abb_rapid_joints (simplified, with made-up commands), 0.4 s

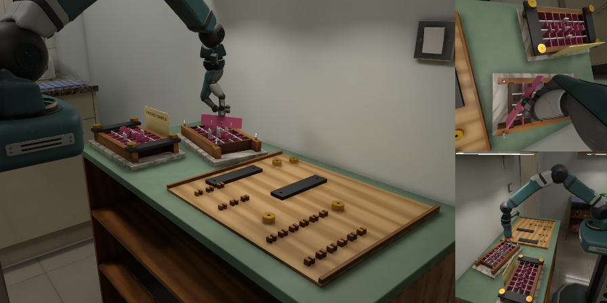R joints -15 47 82 45 -110, 646 116 966, 42 -47 -77, -38 68 -63, 0, tips 36 58 115, 20 41 118, 5 40 110. Torso joints 703. Base. Camera -95 -826 1254, 58 74 -33, 78 -62 -1
MoveAbsJ [-14.7,46.8,81.9,44.9,-109.6], v10, fine, tool0;
g_MoveTo 0.0;
Set_thumb [36.1,58.2,115.4];
Set_index [19.6,40.8,117.8];
Set_middle [5.5,39.7,109.9];
Set_torso [703.2];
Set_base [0.0,0.0,0.0];

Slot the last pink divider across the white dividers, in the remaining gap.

MoveAbsJ [-19.2,51.8,74.2,45.6,-134.3], v200, fine, tool0;
Set_thumb [30.9,61.5,114.3];
Set_index [19.7,39.1,116.9];
Set_middle [5.5,39.7,110.0];
